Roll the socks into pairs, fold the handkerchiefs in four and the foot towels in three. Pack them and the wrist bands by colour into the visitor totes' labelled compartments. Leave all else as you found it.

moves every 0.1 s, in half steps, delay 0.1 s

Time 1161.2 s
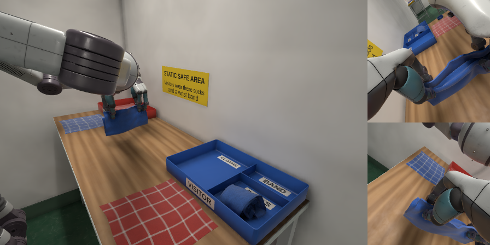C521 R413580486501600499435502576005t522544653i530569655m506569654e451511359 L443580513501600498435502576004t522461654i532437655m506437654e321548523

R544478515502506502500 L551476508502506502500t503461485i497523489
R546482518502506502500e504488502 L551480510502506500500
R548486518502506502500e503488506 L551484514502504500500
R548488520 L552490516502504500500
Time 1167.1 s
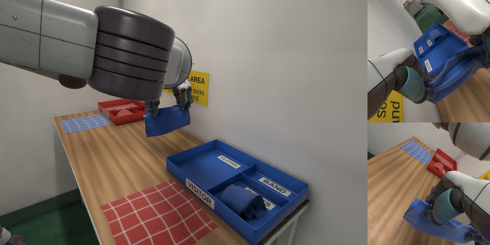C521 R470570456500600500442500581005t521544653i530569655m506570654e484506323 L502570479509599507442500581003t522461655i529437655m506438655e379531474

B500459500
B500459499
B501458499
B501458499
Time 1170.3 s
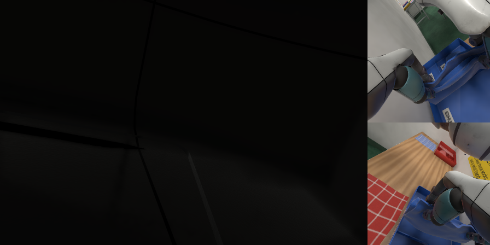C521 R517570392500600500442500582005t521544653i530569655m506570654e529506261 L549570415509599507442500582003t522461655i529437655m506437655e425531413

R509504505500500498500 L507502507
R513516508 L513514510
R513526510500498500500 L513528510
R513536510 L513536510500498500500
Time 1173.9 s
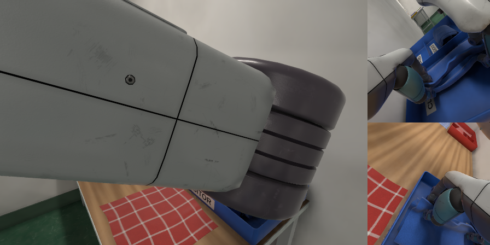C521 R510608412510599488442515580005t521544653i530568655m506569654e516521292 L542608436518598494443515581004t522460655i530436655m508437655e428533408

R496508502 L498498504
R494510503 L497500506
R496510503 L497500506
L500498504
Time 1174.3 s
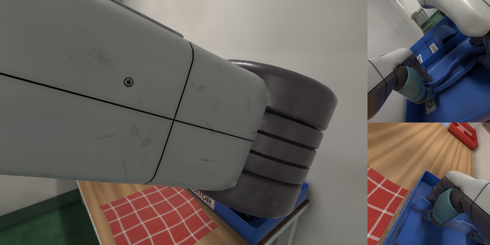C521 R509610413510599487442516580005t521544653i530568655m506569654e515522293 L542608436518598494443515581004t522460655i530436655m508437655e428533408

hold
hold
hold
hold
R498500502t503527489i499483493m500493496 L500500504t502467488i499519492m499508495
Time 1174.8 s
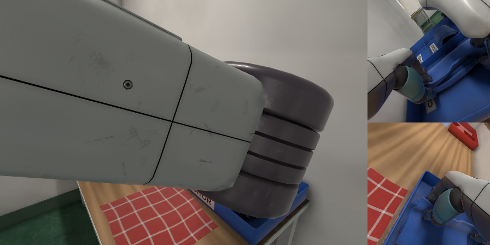C521 R509610413510599487442516580005t521544653i530568655m506569654e515522293 L542608437518598494443515581004t522460655i530436655m508437655e428533408

R496500503t501509496i499499498m500504499 L497500506t501486495i500501498m498493498
R495500505500500502500t500490499i499515500m500515500 L495500505t499505498i498483500m498484499
R495500505t500485500i499517500m500515500 L496500503502500500500t498512499i497478500m499481500
R495500505502500500500t500482501i500518500m500515501 L498500504502500502500t499515500i497479499m500481500
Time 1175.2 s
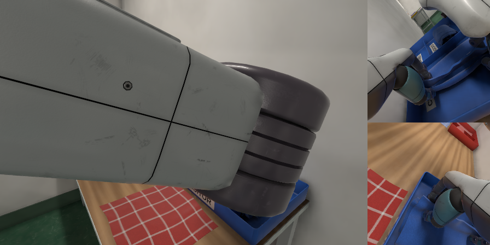C521 R508610414509599487442515580025t521536652i530580654m506582654e515522294 L541608438518598495443515581022t522464653i530422655m506422654e428533409

R498500504502500500500t500490501i500509500m500507501 L498500504i499488499m500489500
R498500504t500497500i500503500m500502500 L498500504t500503500i500497499
R498500504502500502500t500501500i500499500 L495500505502500500500t500499500m500500501
R495500505 L495500505m500501500
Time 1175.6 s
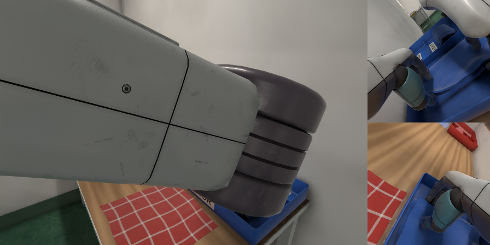C521 R507610415508599489442514580041t521527653i530589654m506589654e514523294 L540608439517598496443514581042t521473653i530411654m506411655e428533409

R497500506 L495500505t500499500
R495500505 L498500504502500502500
R498502504502500500500e502496502 L498500504
R498500504 L498500504
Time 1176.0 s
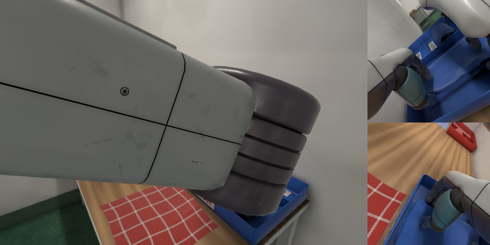C521 R507610416508599489442513580040t521528653i530588654m506588654e514523295 L540608440516599497443512581040t521472653i530412654m506412654e427533410

R497500506 L496502503
R495500507502500502500 L495500505
R495500507 L495498505502500502500
R495502505 L495500505
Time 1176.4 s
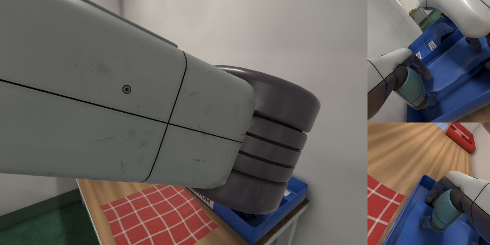C521 R506610417507599491442511581040t521528653i530588654m506588654e514523295 L538608441516599497443511581040t521472653i530412654m506412654e426533410

R496500503 L498498504
R498500502500500500500 L498500504
Rm500501501
hold
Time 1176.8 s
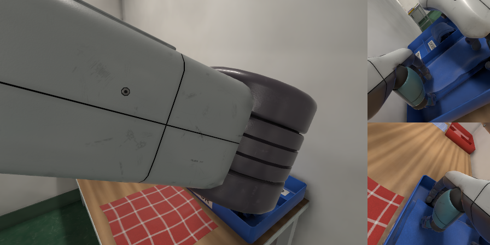C521 R505610417506599491442511581040t521528653i530588654m506588655e514523296 L538608441515599498443511581040t521472653i530412654m506412654e426533411

hold
R500482498502500500500t500501500i500499500 L502480498502498500500
R502460496m500499499 L500458496504498502500t500497500m500501500
R505436495504500502500 L497436494505498505500t501494499i500503500m500502500e465506526
R503428490503500504500 L494426487503498504500t500499500i500499500m499500500
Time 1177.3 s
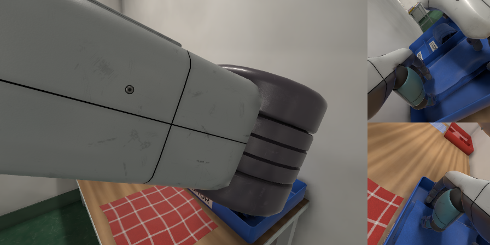C521 R506605417506599492442510581039t521528653i530587654m506588655e516520293 L538602441514599500442508581038t521471653i530412654m506413654e422535414

R501430476503504504500e529468459 L482428482502496504500t500502500i500500501m500499500
R498438466503508504500e533468448 L469438474502494504500
R498446449504510502500 L452450468502490504500i500501500
R494456437504514502500 L438456460499486506500
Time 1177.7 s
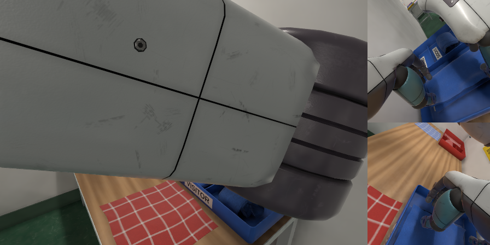C521 R506591412504600495445506583038t521529653i530587654m506587654e523514282 L533588437511599503439504579039t521471653i530412655m506412654e409539420

R491464426504518502500 L429464457497486506500
R490468420503518504500 L425466455497484506500
R490470416502518504500 L425472455497484506500
R488474416502520502500e518476405 L425476453496484503500
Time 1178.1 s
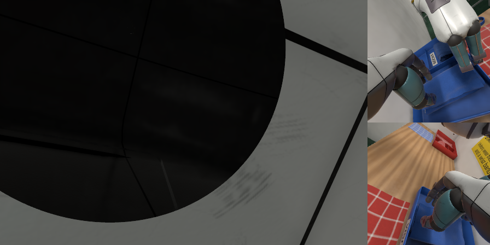C521 R503583396502600498455503589038t521529653i530587654m506587654e528510262 L518580428507600505430501571038t521471653i530413655m506412654e390547424

R490476416502520502500e513476407 L425482453496482503500
R490478416502520502500e507482406 L421490450496480503500
R490486414500522504500e503490408 L422498448496480503500
R492490414500524502500e497492407 L424502448496480503500
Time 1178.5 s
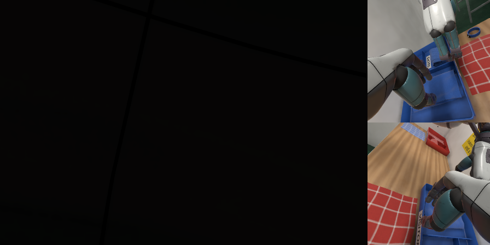C521 R501579379501600500470501595038t521529653i530587654m506587654e530506242 L502577418504600504421501561039t521471653i530413655m506412654e372552425

R493498412500524502500e493494407 L424504448496478503500
R494500413500524500500 L424504446498478504500
R494502413500524500500 L422506446498478504500
R494500415500524500500 L426506447496478502500
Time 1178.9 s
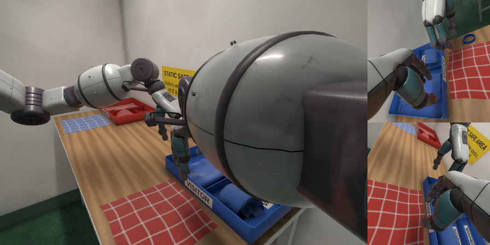C521 R500578360501600500487500599038t521529653i530587654m506587654e527506222 L486578407502600503412500548039t521471653i530413655m506412654e354556424

R496502421498524502500 L431506451496480502500
R496504431498520502500 L441506459498484504500
R498502447498516500500 L454504468498488504500
R499504462498512500500 L467504476498490502500
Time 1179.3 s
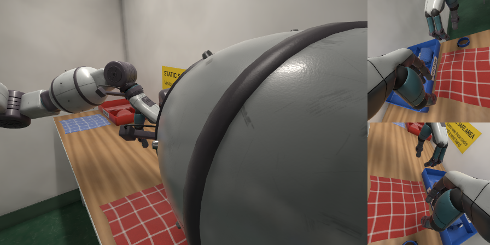C521 R498578345500600500503500600038t521529653i530587654m506587654e522505207 L472578397501600501406500535039t521471653i530413655m506412654e341558422

R498502482 L483502488
hold
hold
hold
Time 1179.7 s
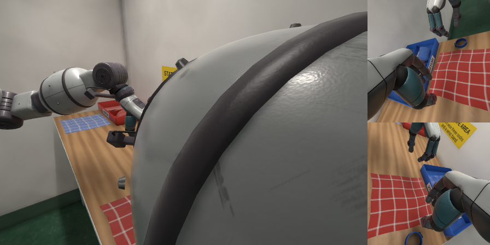C521 R498578341500600500507500600038t521529653i530587654m506587654e521505205 L469579395500600500405500532039t521471653i530413655m506412654e339558421

L500500500
R500500498
R500498498
R500498498
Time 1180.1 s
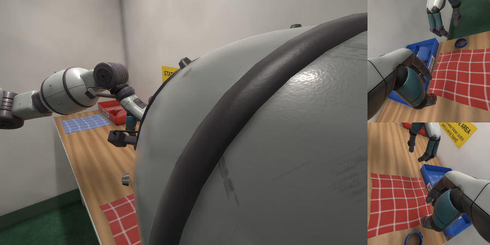C521 R498578341500600499507501600038t521529653i530587654m506587654e521505205 L469579395500600500405500532039t521471653i530413655m506412654e339558421

R500498498 L500500502
hold
hold
hold
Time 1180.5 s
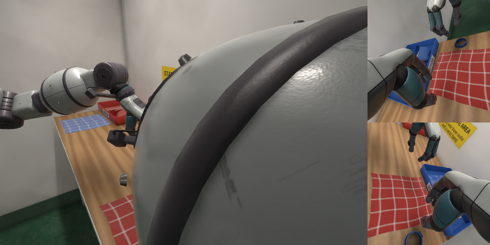C521 R498578341500600499507501600038t521529653i530587654m506587654e521505204 L469579395500600500405500532039t521471653i530413655m506412654e339558421

R498506500500506500500 L500506496500494500500
R498514500500514500500 L499512494500486500500
R496522500502522500500e494518501 L499520492500480500500
R496522500502526498500 L499524490500476498500
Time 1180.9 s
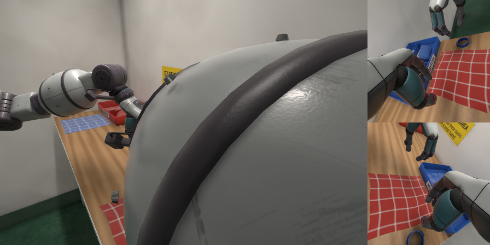C521 R498581341500600500516500599038t521529653i530587654m506587654e521507204 L469581394500600500403500524039t521471653i530413655m506412654e337560419

R496526500500530498500 L497526490500472498500
R496530500500530500500 L495530487502472500500
R496530500502532498500 L497528488502472500500
R496530498502532498500 L499528488502470500500
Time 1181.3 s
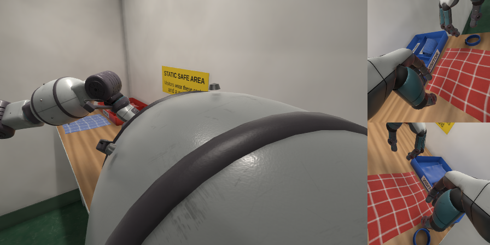C521 R497586341500600500538500593038t521529653i530587654m506587654e519514205 L468587392500600500400500504039t521471653i530413655m506412654e335566413

R494530497500530498500 L499530488500470498500
R494528499500530498500 L499528488500472498500
R496530500500532498500e492536519 L497528488502472500500
R496530500500532498500 L497528488502472500500
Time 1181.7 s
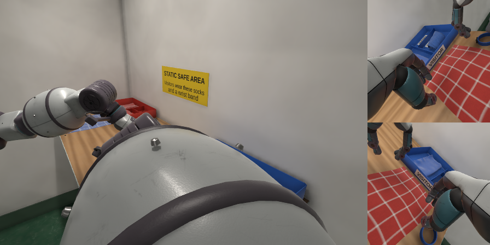C521 R496592340501600501558499582038t521529653i530587654m506587654e516523208 L468593389501600500402501483039t521471653i530413655m506412654e334572404

R496530500500530498500 L498530486502470498500
R494532499500530500500 L497532488502470500500
R494538497500530500500 L499538488502472500500
R496546500500530498500 L499548488502476500500
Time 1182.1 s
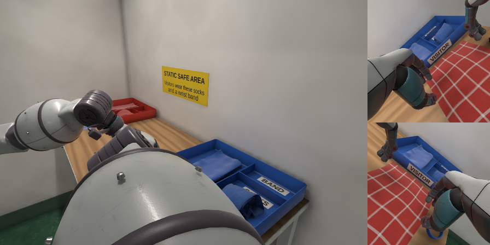C521 R496599340500600502574498567038t521529653i530587654m506587654e514531212 L468599387501600500407501462039t521471653i530413655m506412654e334579393

R496556500500526498500e483544526 L499556490502480498500
R496558502498522498500 L499556490502482498500
R496550500498516498500 L501546494502486500500
R496538500500510498500 L501534494500492500500
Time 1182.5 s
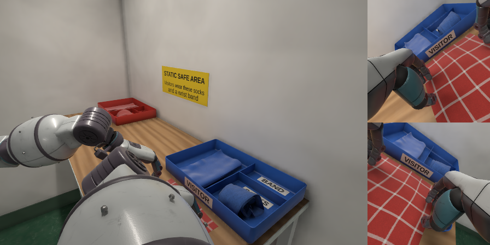C521 R495610340501600501584498554038t521529653i530587654m506587654e510540216 L468610385502600501413502450039t521471653i530413655m506412654e332584383

R498520500500506498500 L500518498500496498500
R500508500
hold
hold
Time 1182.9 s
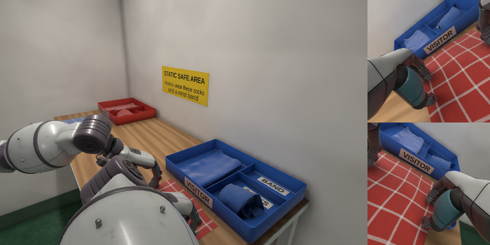C521 R495613340502600501586497551038t521529653i530587654m506587654e509541217 L468613385503600501414503449039t521471653i530413655m506412654e331584382

L500502498
hold
R498500502
L500500498
hold
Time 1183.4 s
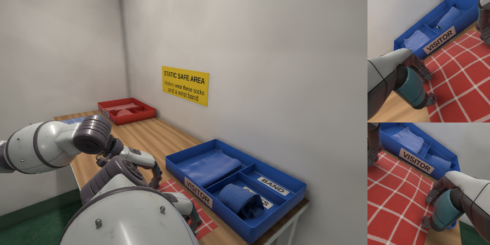C521 R495613340502600501586497552038t521529653i530587654m506587654e509542217 L468613385503600501414503449039t521471653i530413655m506412654e331584382

hold
hold
R500502502 L498504500
R502506502 L498508500
R502508504 L498510500
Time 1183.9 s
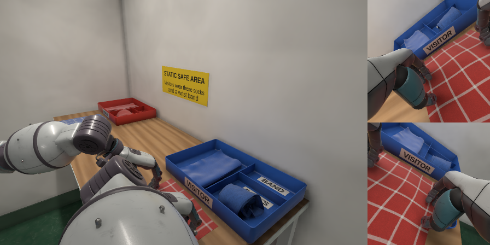C521 R495613341502600501586497552038t521529653i530587654m506587654e509542217 L468613384502600501414503449039t521471653i530413655m506412654e331584381

R502508504500500502500 L498506498
R502506502 L500504498502498500500
hold
L500500500500500500500
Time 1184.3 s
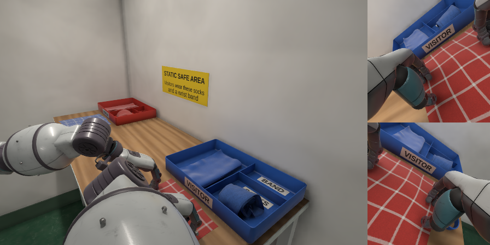C521 R495615341501600501586498552038t521529653i530587654m506587654e509542218 L467615384502600502415503448039t521471653i530413655m506412654e331585380

hold
hold
hold
hold
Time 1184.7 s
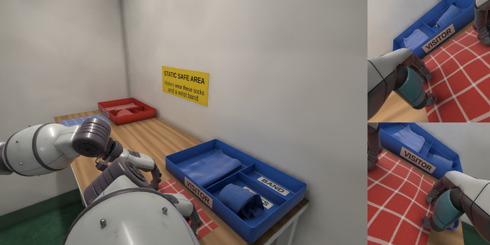C521 R495615341502600501586498552038t521529653i530587654m506587654e509542218 L467615384502600502414503448039t521471653i530413655m506412654e331585381

hold
L500498502
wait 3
L500502500
R500502500 L500504500
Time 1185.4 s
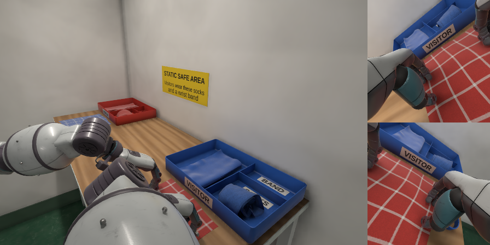C521 R495615341502600501586498552038t521529653i530587654m506587654e509542218 L467615384502600502414503448039t521471653i530413655m506412654e331585381

R500506500 L500506500
R500506500 L500506500
R500508500 L500506500
L500508500
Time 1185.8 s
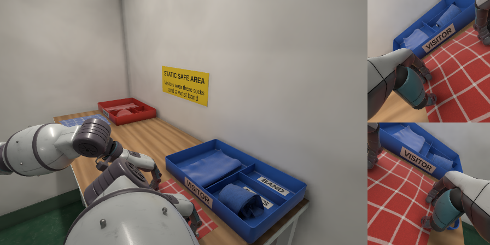C521 R495615341501600501586498552038t521529653i530587654m506587654e509542218 L467615384502600502414503448038t521471653i530413655m506412654e330585381

R500506500
L502506502
R502504500
Rt501499500 Lt500501501
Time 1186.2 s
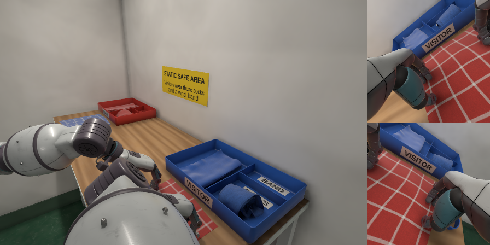C521 R495615341501600501586499552038t521529653i530587654m506587654e509542218 L467615384502600501414502448038t521471653i530413655m506412654e331585381

Lt500501501
Rt501498501
L500506500
hold
R500506500498500502500 L500506500500500502500
L502506502498500504500t501502500
R502504500498500504500t501498500 L502504502498500504500
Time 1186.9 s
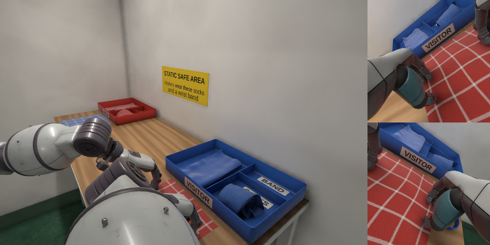C521 R495615341500600500586500552038t521529653i530587654m506587654e509542218 L467615384501600501414501448038t521471653i530413655m506412654e332585381

hold
L500506500500500502500
Rt500501500 Lt500499500
R500506500m500501501
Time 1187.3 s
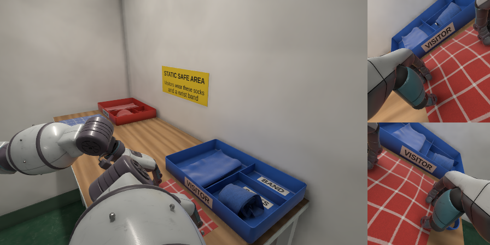C521 R495615341499600500586501551039t522527653i530587654m506587654e509542218 L468615384500600500414500448040t522473653i530413654m506412654e333585381

hold
Rt499500500
Ri501501501 Li500499501
Ri501502501
hold
Rm500502501 Li500498500
L498508500500500500500
L498508500502500498500
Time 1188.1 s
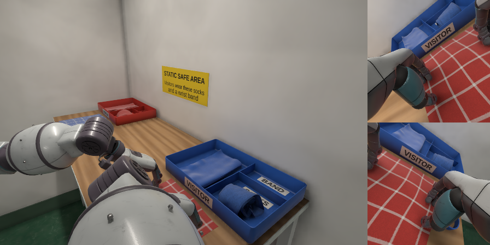C521 R495615341499600500586501551038t521528653i530587655m506587655e509542218 L468615384500600500414500448039t522472653i530413655m506412654e332585381

R498506500500500500500 Li500498500
Lt499500500
R500508500 L500508502i500501500
Ri500502500
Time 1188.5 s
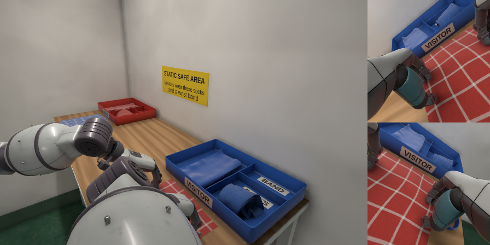C521 R495615341500600501586500551038t521528653i530587655m506587655e509542218 L467615384501600501414501448039t522471653i530412655m506412654e332585381

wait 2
Rt500501500m500501500 Li500501500
Rt500505500i500496500m500496500 Lt499496500i500504500m500503500
Rt500506500i500495500m500495500 L500510502t500495500i500506500m500505500
Rt500506500m500495500 Li500506500
Rt500505500i500495500m500495500 L500508502t500494500i500506500m500505500
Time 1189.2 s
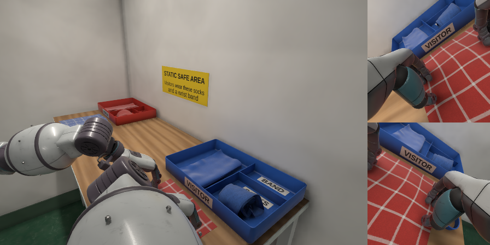C521 R495615341500600500586500551030t521532654i530583655m506583654e509542218 L467615384500600501414501448033t522470654i530418655m506417654e332585381

Rt500505500i500495500m500495500 Li500506500m500505500
Rt500506499i500495500m500495500 Lt500494500i500506500m500505500
Rt500507499i500495500m500495500 Lt500493499i500506499m500505500
Ri500495500m500495500 Lt500492499i500506500m500505500
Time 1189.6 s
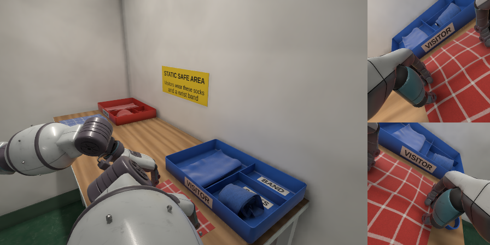C521 R495615341499600500586500551018t521538653i530577654m506576654e509542218 L467615384500600500414501448023t522467654i530425655m506423654e332585381

Rt500504500i500495500m500495500 Lt500492499i500505500m500505500
Rt500503500i500495500m500495500 Li500505500m500505500
Rt500503500i500496500m500495500 Lt500494500i500506500m500505500
Rt500504500i500496500m500495500 Lt500494500i500506500m500505500
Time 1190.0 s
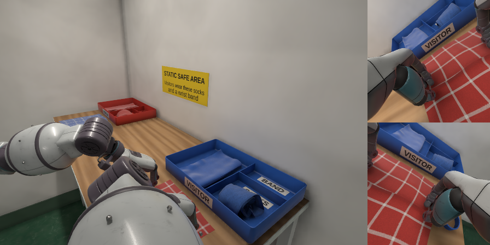C521 R495615341500600501586500551008t521542653i530571654m506570654e509542218 L467615384501600501414501448011t522462654i530432655m506429654e332585381

Rt500505500i500496500m500495500 Lt500493500i500506500m500505500
R500508500t500505500i500496500m500495500 Lt500492499i500506499m500505500
Rt500506500i500495500m500495500 Lt500491499m500505500
Rt500507500i500495500m500495500 Lt500492499m500505500
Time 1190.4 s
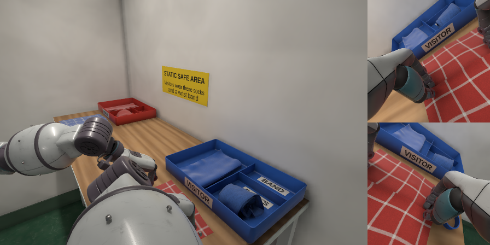C521 R495615341499600500586501551000t521545654i530566655m506564655e509542218 L467615384501600501414501448000t521457654i530438655m506435655e332585381

Rt500508499i500495500 Lt500492499m500504500
Rt500509499i500496499 Lt500491499
R504508500t501512497i500495498m500497499 Lt500491499
Rt502524492i499487495m501493497 Lt501489497i500507498m500503499
